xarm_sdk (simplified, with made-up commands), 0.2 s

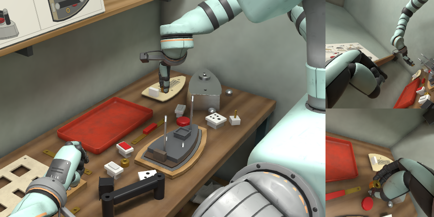R 559 -288 121, 0 1 -100, 64 -77 -1, 14, tips 12 26 104, 20 53 105, 5 52 105. L 451 131 166, 34 -78 -53, -20 49 -85, 0, tips 18 -37 67, 15 -39 104, 5 -37 62. Base. Camera -43 596 650, 50 -72 -49, -82 -58 3
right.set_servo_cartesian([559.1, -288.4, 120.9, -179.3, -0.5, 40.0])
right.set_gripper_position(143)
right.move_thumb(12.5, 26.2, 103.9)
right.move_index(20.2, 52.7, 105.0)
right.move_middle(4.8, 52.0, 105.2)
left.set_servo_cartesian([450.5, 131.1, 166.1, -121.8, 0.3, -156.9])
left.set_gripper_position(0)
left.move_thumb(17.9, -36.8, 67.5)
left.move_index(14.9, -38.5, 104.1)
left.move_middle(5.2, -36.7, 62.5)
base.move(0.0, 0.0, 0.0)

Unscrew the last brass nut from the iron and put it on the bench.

right.set_servo_cartesian([580.9, -314.9, 113.4, -179.8, -0.2, 14.5])
right.set_gripper_position(3)
right.move_thumb(13.3, 39.3, 100.0)
right.move_index(19.3, 45.6, 102.8)
right.move_middle(4.8, 45.5, 102.8)
left.set_servo_cartesian([450.6, 131.1, 166.1, -121.8, 0.3, -157.0])
left.move_thumb(17.8, -37.0, 67.4)
left.move_index(14.9, -39.3, 104.6)
left.move_middle(5.4, -36.2, 62.3)
